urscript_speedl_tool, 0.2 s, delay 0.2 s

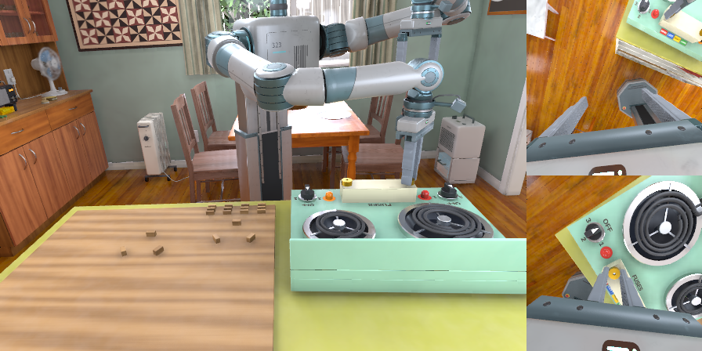R 359 387 824, -1 100 0, -65 -1 -76, 26. L 477 178 1144, 0 100 0, -88 0 -47, 128. Base. Camera 507, -2 40 92, 100 5 0

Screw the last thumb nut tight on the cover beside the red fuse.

speedl(in_tool([0.001, -0.002, 0.000, 0.00, -0.01, -0.63]), a=5) # right
rq_move(212) # right
speedl(in_tool([0.000, 0.000, 0.000, 0.00, 0.00, 0.00]), a=5) # left
rq_move(0) # left
set_base([0.000, 0.000, 0.00])
